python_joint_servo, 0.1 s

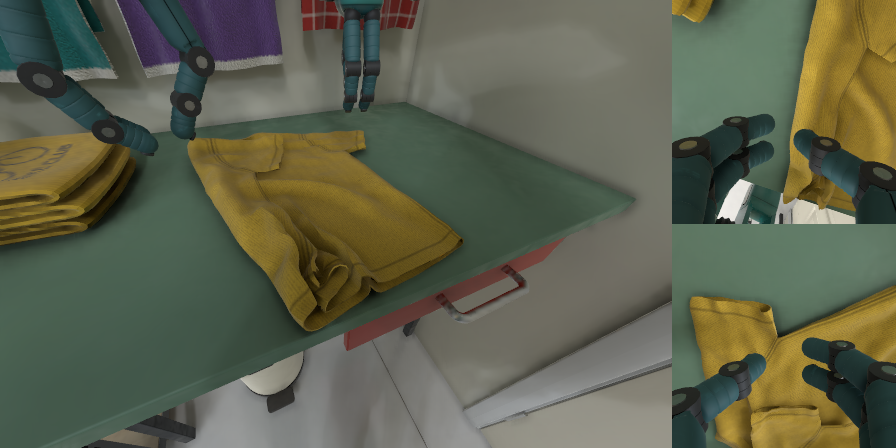R joints 86 43 -65 74 85 -94 -124, 550 -146 959, 0 0 -100, -99 13 0, 27, tips 0 -22 146, 12 21 147, -12 21 147. L joints 122 46 -110 107 -66 61 11, 412 69 979, 0 0 -100, 47 -88 0, 14, tips 0 16 145, 12 -15 147, -12 -15 146. Torso joints 482. Base. Head -15 42. Camera 189 -22 1044, 72 -19 -67, -26 -97 0
right.servo_j([1.509, 0.745, -1.130, 1.298, 1.492, -1.636, -2.159])
right.gripper.move(0.027)
right.move_thumb(0.000, -0.022, 0.146)
right.move_index(0.012, 0.021, 0.147)
right.move_middle(-0.012, 0.021, 0.147)
left.servo_j([2.131, 0.802, -1.911, 1.860, -1.161, 1.070, 0.190])
left.gripper.move(0.014)
left.move_thumb(0.000, 0.016, 0.145)
left.move_index(0.012, -0.015, 0.147)
left.move_middle(-0.012, -0.015, 0.146)
torso.move(0.482)
base.move(0.000, 0.000, 0.000)
head.move(-0.262, 0.733)

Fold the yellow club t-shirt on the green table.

right.servo_j([1.510, 0.727, -1.134, 1.203, 1.474, -1.620, -2.211])
right.move_thumb(0.000, -0.023, 0.146)
right.move_index(0.012, 0.022, 0.147)
right.move_middle(-0.012, 0.022, 0.147)
left.servo_j([2.142, 0.756, -1.886, 1.935, -1.195, 1.045, 0.201])
left.move_thumb(0.000, 0.016, 0.146)
left.move_middle(-0.012, -0.015, 0.147)
